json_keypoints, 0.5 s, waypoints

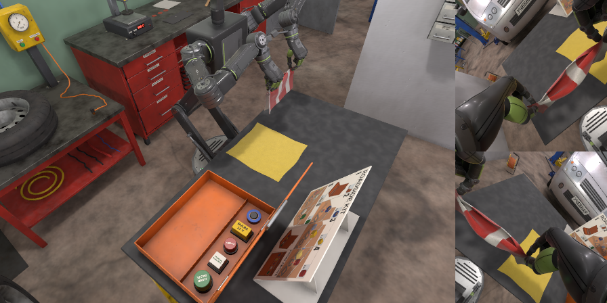R 382 -103 226, -18 -3 -98, 97 16 -19, 0, tips 16 38 124, 17 54 124, 6 45 63, -10 43 56, -22 42 51. L 380 104 225, -17 3 -98, -97 18 18, 0, tips 16 -37 123, 17 -53 123, 6 -45 63, -10 -43 56, -22 -42 51. Base. Camera 876 -1021 932, -44 52 -73, 80 60 -5
{"right": {"points": [403.9, -98.8, 344.3, 372.0, -104.2, 228.3, 391.4, -101.1, 224.6], "thumb": [15.7, 38.2, 123.7], "index": [16.8, 53.5, 124.3], "middle": [6.2, 44.8, 63.0], "ring": [-10.2, 42.9, 56.1], "little": [-21.8, 42.0, 50.9]}, "left": {"points": [400.9, 99.7, 343.5, 370.6, 105.6, 227.1, 389.9, 102.0, 223.6], "thumb": [15.7, -37.0, 123.1], "index": [16.9, -52.6, 123.5], "middle": [6.2, -44.9, 63.0], "ring": [-10.4, -42.6, 55.8], "little": [-22.2, -42.1, 50.7]}, "base": [0.0, 0.0, 0.000]}

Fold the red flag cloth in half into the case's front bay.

{"right": {"points": [403.2, -99.5, 344.7, 371.4, -104.8, 228.6, 390.8, -101.6, 224.9], "thumb": [16.8, 49.3, 119.7], "index": [18.4, 43.6, 120.4], "middle": [6.2, 44.8, 63.1], "ring": [-10.5, 42.3, 55.8], "little": [-21.4, 42.0, 50.7]}, "left": {"points": [400.2, 98.9, 343.9, 370.0, 105.0, 227.5, 389.3, 101.4, 224.0], "thumb": [16.7, -46.0, 120.1], "index": [18.0, -46.0, 121.2], "middle": [6.1, -45.0, 63.1], "ring": [-10.6, -42.9, 55.8], "little": [-21.8, -42.1, 50.5]}, "base": [1.5, -116.6, 0.001]}
